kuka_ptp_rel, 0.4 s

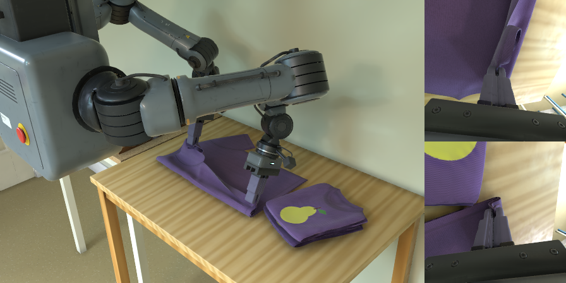R joints 96 32 -122 95 -74 27 58, 390 -221 44, -46 0 -89, -89 0 46, 5. L joints 105 11 -128 87 -62 36 -106, 448 90 84, -34 0 -94, -94 0 34, 3. Torso joints 527. Base. Camera -356 -935 777, 57 67 -47, 74 -67 -5

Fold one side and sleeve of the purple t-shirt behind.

R: PTP_REL {A1 -0.08, A2 -4.59, A3 -4.08, A4 -6.21, A5 0.67, A6 6.00, A7 -2.99}
R: GRIP(7.2)
L: PTP_REL {A1 -5.30, A2 -4.23, A3 -1.80, A4 -11.98, A5 -2.25, A6 4.35, A7 -7.35}
L: GRIP(0.0)
